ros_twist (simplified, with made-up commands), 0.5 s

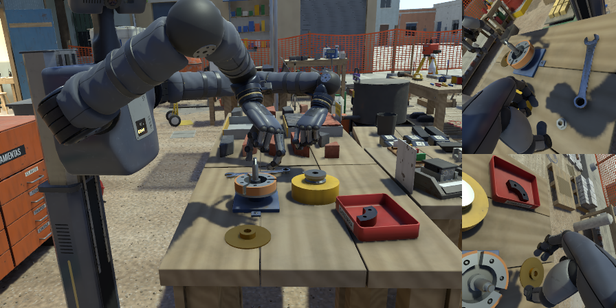R 439 -72 145, -24 -14 -96, 83 -54 -13, 51, tips 15 14 124, 24 79 125, 6 80 125, -10 40 66, -22 39 60. L 555 215 86, 0 0 -100, 58 81 0, 15, tips 17 -26 106, 17 -68 107, 6 -44 74, -10 -41 66, -21 -38 59. Base. Camera 509 -911 415, -16 94 -29, 99 15 -5

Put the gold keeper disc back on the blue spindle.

right_twist: {linear: {x: -0.017, y: -0.069, z: -0.022}, angular: {x: 0.15, y: -0.12, z: 0.92}}
right_gripper: {position: 0.051}
right_thumb: {thumb_x: 0.000, thumb_y: 0.000, thumb_z: 0.000}
right_index: {index_x: 0.000, index_y: 0.000, index_z: 0.000}
right_middle: {middle_x: 0.000, middle_y: 0.000, middle_z: 0.000}
right_ring: {ring_x: 0.000, ring_y: 0.000, ring_z: 0.000}
right_little: {little_x: 0.000, little_y: 0.000, little_z: 0.000}
left_twist: {linear: {x: 0.000, y: 0.000, z: 0.000}, angular: {x: 0.00, y: 0.00, z: 0.00}}
left_gripper: {position: 0.015}
left_thumb: {thumb_x: 0.000, thumb_y: 0.000, thumb_z: 0.000}
left_index: {index_x: 0.000, index_y: 0.000, index_z: 0.000}
left_middle: {middle_x: 0.000, middle_y: 0.000, middle_z: 0.000}
left_ring: {ring_x: 0.000, ring_y: 0.000, ring_z: 0.000}
left_little: {little_x: 0.000, little_y: 0.000, little_z: 0.000}
cmd_vel: {linear: {x: 0.000, y: 0.000}, angular: {z: 0.000}}
